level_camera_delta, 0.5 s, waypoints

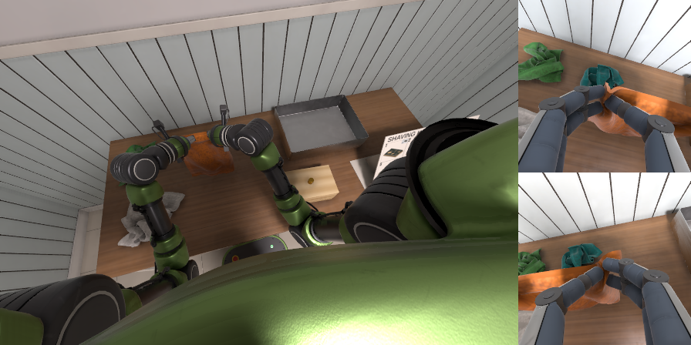R -128 534 416, -22 71 67, 97 10 21, 0, tips 0 -10 143, 12 6 144, -12 7 143. L -268 535 370, -21 71 67, 91 -10 39, 0, tips 0 9 142, 12 -8 144, -12 -8 144. Base. Camera 835, 0 90 43, 100 0 0

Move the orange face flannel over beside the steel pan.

R657532525496500499500t500515493i500491495m500491496 L656532525500500500500t500487494i500510496m500509496 B500500500
